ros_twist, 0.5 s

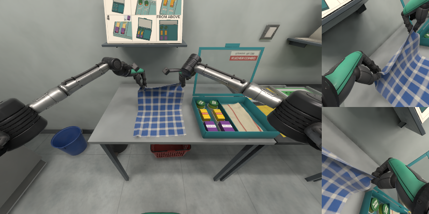R 720 -127 171, 22 -14 -97, 98 2 22, 0, tips 14 42 124, 24 49 125, 4 48 125, -10 43 56, -22 42 51. L 713 101 171, 12 -25 -96, -88 42 -22, 0, tips 14 -35 125, 23 -48 125, 6 -48 126, -10 -43 56, -22 -42 51. Base. Head 0 33. Camera 151 0 490, 75 0 -66, 0 -100 0

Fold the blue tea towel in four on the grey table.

right_twist: {linear: {x: -0.165, y: -0.002, z: -0.076}, angular: {x: 0.15, y: 0.12, z: 0.06}}
right_gripper: {position: 0.000}
right_thumb: {thumb_x: 0.000, thumb_y: 0.000, thumb_z: 0.000}
right_index: {index_x: 0.000, index_y: 0.000, index_z: 0.000}
right_middle: {middle_x: 0.000, middle_y: 0.000, middle_z: 0.000}
right_ring: {ring_x: 0.000, ring_y: 0.000, ring_z: 0.000}
right_little: {little_x: 0.000, little_y: 0.000, little_z: 0.000}
left_twist: {linear: {x: -0.166, y: -0.002, z: -0.071}, angular: {x: 0.20, y: 0.15, z: -0.08}}
left_gripper: {position: 0.000}
left_thumb: {thumb_x: 0.000, thumb_y: 0.000, thumb_z: 0.000}
left_index: {index_x: 0.000, index_y: 0.000, index_z: 0.000}
left_middle: {middle_x: 0.000, middle_y: 0.000, middle_z: 0.000}
left_ring: {ring_x: 0.000, ring_y: 0.000, ring_z: 0.000}
left_little: {little_x: 0.000, little_y: 0.000, little_z: 0.000}
cmd_vel: {linear: {x: 0.000, y: 0.000}, angular: {z: 0.000}}
head: {pan: 0.00, tilt: 0.00}
